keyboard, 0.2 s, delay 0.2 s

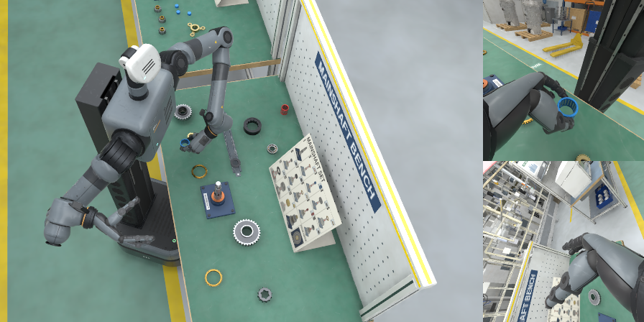R -212 1281 504, 90 4 44, 39 39 -84, 96, tips 17 -13 122, 29 106 123, 6 107 125, -18 107 121. L -144 1829 1089, -57 76 30, 38 -8 92, 23, tips 16 -18 123, 26 -71 125, 6 -44 64, -13 -42 57. Base. Camera 1922, 5 87 48, 100 -6 0

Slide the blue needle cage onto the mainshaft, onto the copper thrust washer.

L> d31 r27 s5 q3 x15
